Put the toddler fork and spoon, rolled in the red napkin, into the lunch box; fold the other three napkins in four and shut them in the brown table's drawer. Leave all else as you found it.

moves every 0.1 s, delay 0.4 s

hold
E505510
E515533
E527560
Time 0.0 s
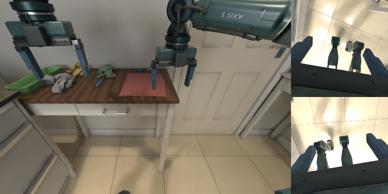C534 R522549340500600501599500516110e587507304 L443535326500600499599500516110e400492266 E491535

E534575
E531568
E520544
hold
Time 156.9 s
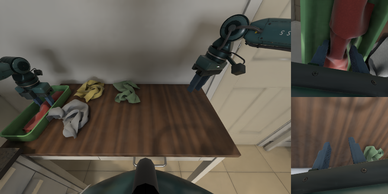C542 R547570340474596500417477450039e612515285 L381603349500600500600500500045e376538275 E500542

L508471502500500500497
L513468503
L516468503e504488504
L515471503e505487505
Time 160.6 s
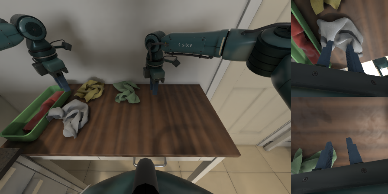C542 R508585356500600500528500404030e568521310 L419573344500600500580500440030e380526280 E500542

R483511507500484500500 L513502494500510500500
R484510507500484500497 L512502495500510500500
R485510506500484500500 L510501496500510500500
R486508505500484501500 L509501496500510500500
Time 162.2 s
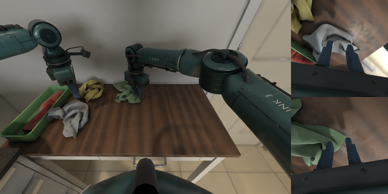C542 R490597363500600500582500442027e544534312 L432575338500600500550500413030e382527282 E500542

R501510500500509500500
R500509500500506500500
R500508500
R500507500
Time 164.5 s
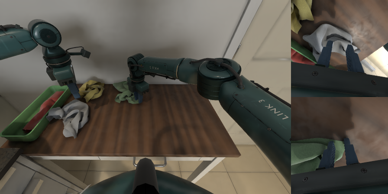C542 R490606363499600500567501426018e544539312 L432575338500600500550500413030e382527282 E500542

hold
R500503500499500500497
R499503501500500500500
R499504501500500499497
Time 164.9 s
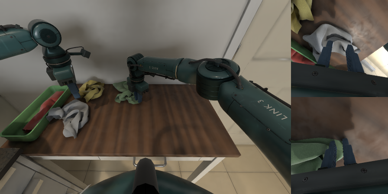C542 R490606364500600501567501426012e543539312 L432575338500600500550500413030e382527282 E500542

hold
R500503500499500499506
R500504500
R499504501500500500497
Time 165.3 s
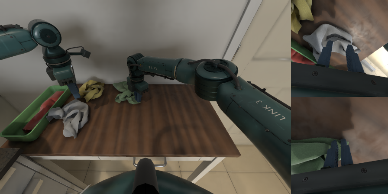C542 R489606364499600500567501426004e542540312 L432575338500600500550500413030e382527282 E500542

hold
hold
hold
R500503500
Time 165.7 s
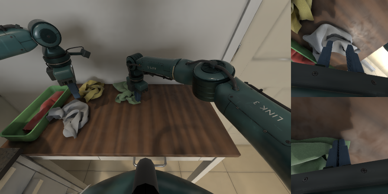C542 R489606365500600500567500426002e541540311 L432575338500600500550501413030e382527282 E500542

hold
hold
R500504499
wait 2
R500501499500500499510
R501499499500500499508
R501497500
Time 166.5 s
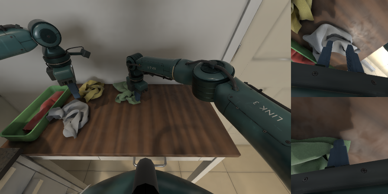C542 R489606365500600500567500426000e541540311 L432575338500600500550500413030e382527282 E500542

R501494500500500500504
R502493498500503500500
R504494497499507500514
R505495497499509500500
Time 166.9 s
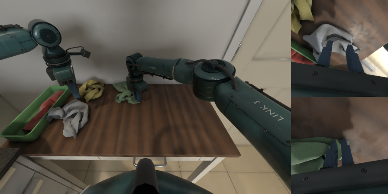C542 R489606364501600500567500426006e541540311 L432575338500600500550500413030e382527282 E500542

R505495496500509500507
R504496497500509500500
R503497498500509500500
R502498498
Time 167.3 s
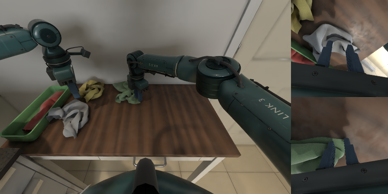C542 R491603364500600500562499421021e543538312 L432575338500600500550500413030e382527282 E500542

hold
hold
hold
R498502502500507500500
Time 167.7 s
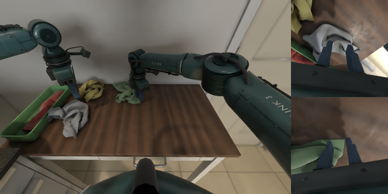C542 R492602362500600500551500414028e546536312 L432575338500600500550500413030e382527282 E500542

R498504504500513500500
R498505505500515500500
R497505504500514500500
R498505503500509500500
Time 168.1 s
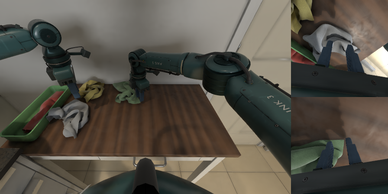C542 R492601362500600500550500413028e547536312 L432575338500600500550500413030e382527282 E500542

R499506502
R500506501
R500505500
hold
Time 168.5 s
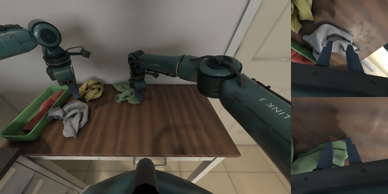C542 R491603364500600499530499405028e543537312 L432575338500600500550500413030e382527282 E500542

hold
hold
R500500500
R500502500
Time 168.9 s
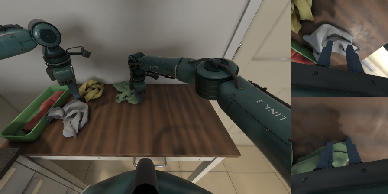C542 R491606365500600499529499404028e542539311 L432575338500600500550500413030e382527282 E500542

R500503500
R499503500
R500504500500500500497
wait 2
R500504500500500499496
R500504500500500499509
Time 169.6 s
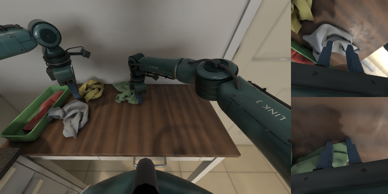C542 R491606365500600500529500404028e542539312 L432575338500600500550500413030e382527282 E500542

hold
hold
hold
hold
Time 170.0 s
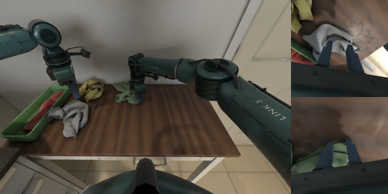C542 R491606365500600500529500404024e543539312 L432575338500600500550501413030e382527282 E500542

R500504499499500500497
hold
R500503499
hold
R500504499500500500497
hold
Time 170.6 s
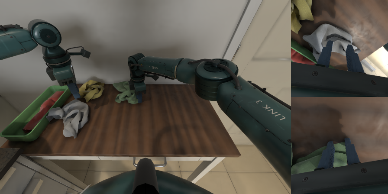C542 R491606365500600500529500404024e542539312 L432575338500600500550500413030e382527282 E500542

R501503499499500499497
hold
R500504499499500500497
hold
hold
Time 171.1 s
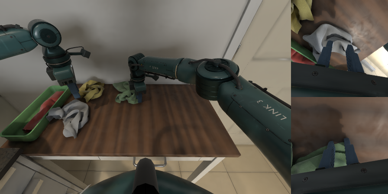C542 R491606365500600501529501404021e543539312 L432575338500600500550500413030e382527282 E500542

hold
R500503499500499499497
hold
R500504499
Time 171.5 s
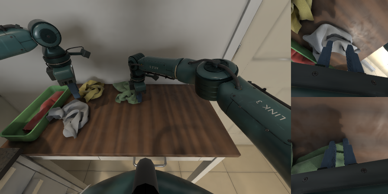C542 R491606365500600500529500404016e542539312 L432575338500600500550500413030e382527282 E500542

hold
R500504499499500500497
hold
hold
R501503499
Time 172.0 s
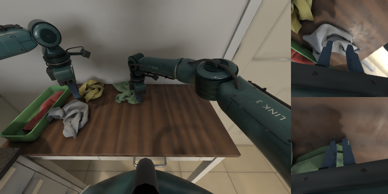C542 R491606365500600500529500404013e543539312 L432575338500600500550500413030e382527282 E500542

R501503499500500499497
R500504500
hold
R500503499
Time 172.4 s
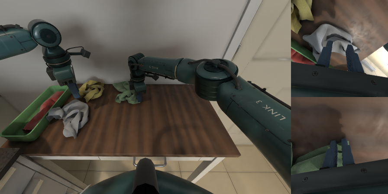C542 R491606365500600500529500404011e542539312 L432575338500600500550500413030e382527282 E500542

R500504499499500500497
hold
R500503499500500500507
hold
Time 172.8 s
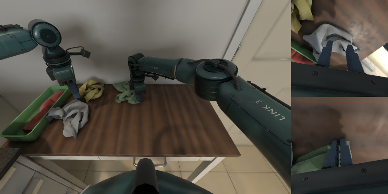C542 R491606365500600500529500404006e542539312 L432575338500600500550500413030e382527282 E500542

R501504500
hold
hold
hold
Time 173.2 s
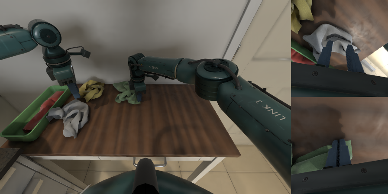C542 R491606365500600500529500404004e542539312 L432575338500600500550500413030e382527282 E500542

hold
hold
R500503500
hold
R501504500
hold
hold
hold
R501503500
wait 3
R500504500
hold
hold
R501503500
hold
hold
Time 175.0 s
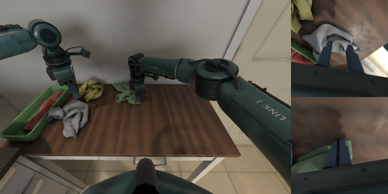C542 R491606365500600500529500404004e543539312 L432575338500600500550500413030e382527282 E500542

hold
R500504500
hold
hold
hold
R501503500
hold
hold
hold
R500504500
hold
hold
hold
hold
R501503500
hold
hold
R500504500
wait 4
R501503500
hold
R500504500500500500497
hold
hold
R501503500
hold
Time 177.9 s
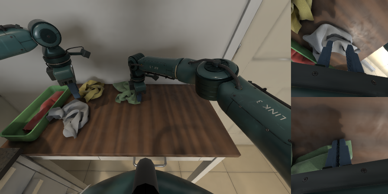C542 R491606365500600500529500404004e543539312 L432575338500600500550500413030e382527282 E500542

hold
R501504500
hold
R501504499499500499500
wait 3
R505503497
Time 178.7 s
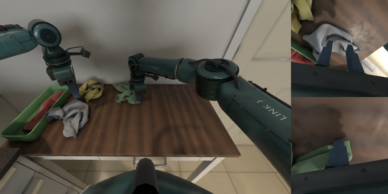C542 R491606365499600500529501404000e543539312 L432575338500600500550500413030e382527282 E500542

R511503494
R518503490
R524503486
R529503483
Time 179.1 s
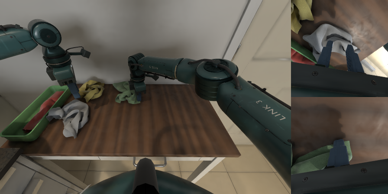C542 R491606365500600500529500404000e542539312 L432575338500600500550500413030e382527282 E500542

R532502482
R532502481
R532503480
R531503481
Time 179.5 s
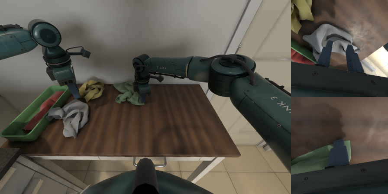C542 R497606361500600500529500404000e553537313 L432575338500600500550500413030e382527282 E500542

R529502483
R524502486
R519503489
R512503493
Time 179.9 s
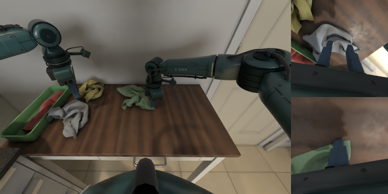C542 R510606353500600500529500404000e571533311 L432575338500600500550500413030e382527282 E500542

R506503496
hold
hold
hold
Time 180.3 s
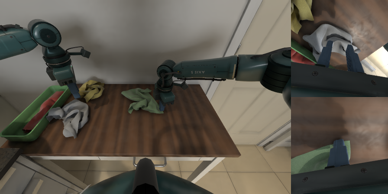C542 R520606347500600500529500404000e582531308 L432575338500600500550500413030e382527282 E500542

R501502500500500499510 L502501500500499500500
R500499500500500499509 L510502502500493500500
R499495500499500500514 L520504505500486500505
R498491501 L528505507500483499500e516495517
R498489501500501500508 L531506507500483499505
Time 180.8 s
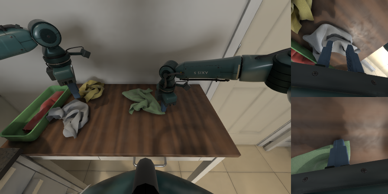C542 R522606346500600500529500404000e583531308 L432575338500600500550500413030e382527282 E500542

R498491500501507500500 L530507505500484500500
R498495500500513500504 L528510504500485500500
R498497499500516500500 L528511504500485500500
R498496499500517499503 L529512503500485499500
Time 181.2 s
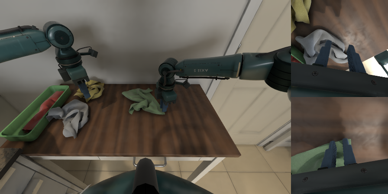C542 R521603346500600499529499404019e583530308 L441577340500600500567500425036e386526287 E500542

R499496498500517499500 L530513502500486499500
R498497498500517500504 L529514503500486500504e520499514
R498497498500517500500 L528514503501485500500e521500514
R498497498500517500503 L528514502501485500500e520504513
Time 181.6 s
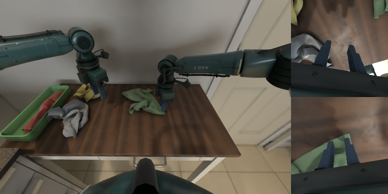C542 R520601346500600500509500400026e582528308 L454581342500600500582500443036e394526294 E500542

R498498498500517500500 L526514502500486499500e520505512
R499498498500516500504 L524513502500486499500
R499498498500516500500 L522511502500486500500
R499498498500517500504 L519510502500485500504
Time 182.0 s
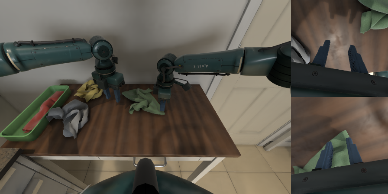C542 R519600345501600500483500401033e582527308 L467588343500600500593500463040e403527301 E500542

R499499499500517499500 L516508501500485500500
R499499499500515499500 L512506501501487499500
R500499500500509500500e498495500 L507503501501492499500
L502501500500497500500
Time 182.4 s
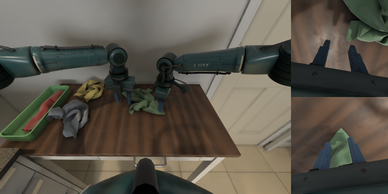C542 R519599344500600500459500409040e582526308 L477593344500600499599500484040e411529306 E500542

hold
R500501500500500500500
hold
L500501500500501500494
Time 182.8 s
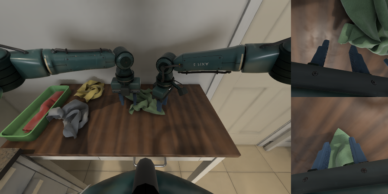C542 R519598344501600499443500418041e581525308 L481595344500600500600500500044e416531308 E500542

R499502499500499500500 L500503499500503500500
R498504499500497500500 L501507498500505500500
R497506499500496500500 L501510496500506500494
R497507499500496500500 L502512495500506500500
R498507499501497501500 L502513496500506500494
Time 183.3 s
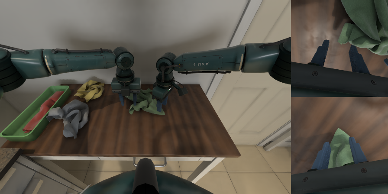C542 R519599344501600499443500418041e581524308 L481596344500600500600500500043e416531308 E500542

R499507499501497501500 L501513496500506500500
R499508499500498500500 L501512498
R499508500 L500511500
R500507500 L500510500
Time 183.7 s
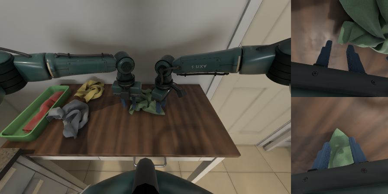C542 R517601344501600499447500415041e580526308 L482599342500600500600500491032e416533308 E500542

R500506500 L500508500
L500504500
hold
L500500500
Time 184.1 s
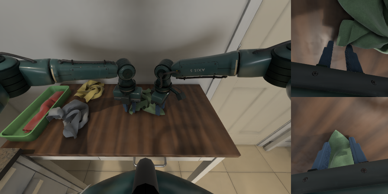C542 R517604343500600500450500414041e580528308 L482605341500600500599500486026e416536308 E500542

hold
R500500500
R500501500 L500502500
R500503500 L500503500
R500504500 L500503500
R500503500 L500503500
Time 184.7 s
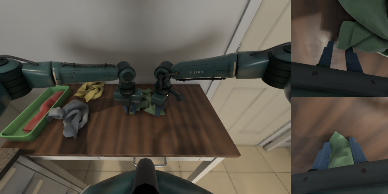C542 R517606343500600500450500414041e580528309 L482607342500600500599500486026e416537308 E500542

R500504500 L500504500
L500504500
L500504500
hold
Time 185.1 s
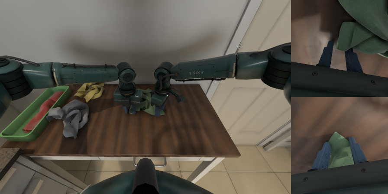C542 R517606343500600500450500414041e580529309 L482608342500600500599500486026e416537308 E500542

hold
R500503500499500500493 L500504500500500500495
hold
R500504500
hold
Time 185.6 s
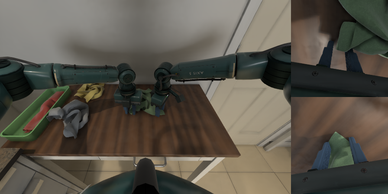C542 R517607344500600501449501414041e579529309 L482609342500600500599500486026e416538309 E500542

hold
L500503500
hold
R500503499
hold
L500504500
R500504499
L500503500
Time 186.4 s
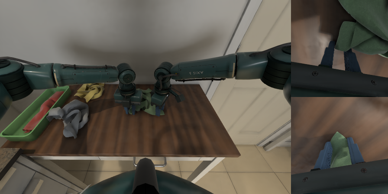C542 R517607344500600501449501414034e579529309 L482609342500600500599500486021e416538309 E500542

hold
hold
L500504500
hold
R500503499
L500503500
R500504499
hold
hold
hold
L500504500
hold
hold
hold
L500503500
hold
hold
hold
R500503499 L500504500
hold
R500504499
L500503500
hold
hold
hold
L500504500
hold
hold
L500503500
hold
hold
L500504500
hold
hold
L500503500
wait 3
R500504500499499500493 L500504501500501500496
hold
R499504499
L500503501500500500497
hold
hold
R500504499499500500493 L500503501500500500497
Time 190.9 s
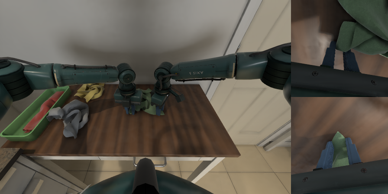C542 R517607344500600501450501413027e579529309 L482609342500600500599500486017e416538309 E500542

hold
hold
hold
R499503499499500500493 L500503501501500500497
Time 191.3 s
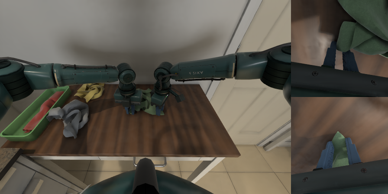C542 R517607344500600501450501413027e579529309 L482609342500600500599500486015e416538309 E500542

R499504499 L500503501501500500497
L500503501500500500497
R500504500
R500504500500500500495 L500503501500500500497
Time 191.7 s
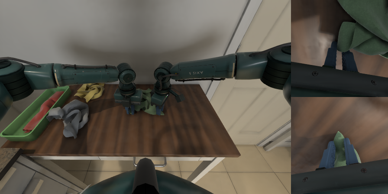C542 R517607344500600501450501414020e579529309 L482609342500600500599500486012e416538309 E500542

hold
R500501501 L500501501500500500505
hold
hold
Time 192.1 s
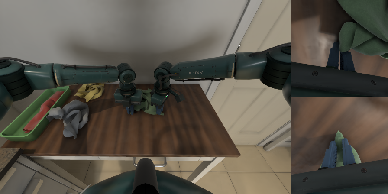C542 R517607344500600500450500414013e579529309 L482609342500600500599500486005e416538309 E500542

hold
R500501500
R500501500500500500497 L500501500500500500497
hold
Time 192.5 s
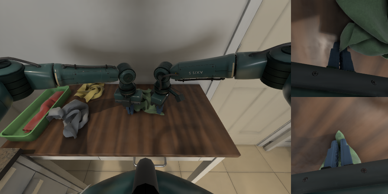C542 R517606344500600500450501414007e579529309 L482609342500600500599500486003e416538309 E500542

hold
hold
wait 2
L500501501500500500504
hold
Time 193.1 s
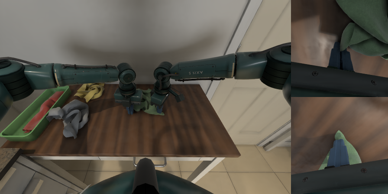C542 R517606344500600501450501414000e579529309 L482609342500600500599500486001e416538309 E500542

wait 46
L499498500500506500500
L498495499500512500500
L496492498501515500500
L496490498501515500500
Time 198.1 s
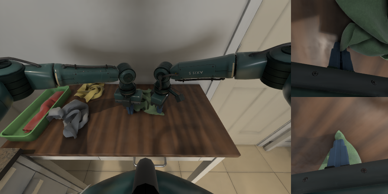C542 R517606344500600501450501414000e579529309 L482609342500600500599500486002e417538309 E500542

L495489498500514500500
L494489497500514500500
L494489497500515501500
L494490498500515501500
